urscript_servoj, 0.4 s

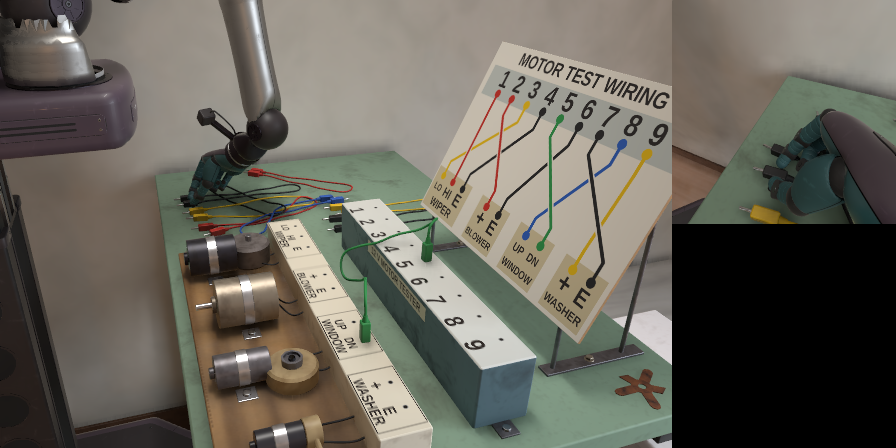R joints -33 73 -15 108 -99 -63 45, 246 214 18, -56 -2 -82, -5 100 0, 3, tips 15 34 124, 16 61 125, 6 43 74, -10 40 66, -21 39 59. Torso joints 799. Base. Camera 148 -930 489, 30 85 -43, 94 -33 0
servoj([-0.5792, 1.2661, -0.2642, 1.8920, -1.7281, -1.1022, 0.7852])
rq_move(248)
set_thumb([0.015, 0.034, 0.124])
set_index([0.016, 0.061, 0.125])
set_middle([0.006, 0.043, 0.074])
set_ring([-0.010, 0.040, 0.066])
set_little([-0.021, 0.039, 0.059])
set_torso([0.799])
set_base([0.000, 0.000, 0.0000])

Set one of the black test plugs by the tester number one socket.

servoj([-0.5838, 1.2707, -0.2598, 1.8949, -1.7183, -1.0904, 0.7763])
rq_move(235)
set_thumb([0.015, 0.031, 0.125])
set_index([0.015, 0.063, 0.126])
set_middle([0.006, 0.044, 0.074])
set_base([0.000, 0.000, -0.0001])
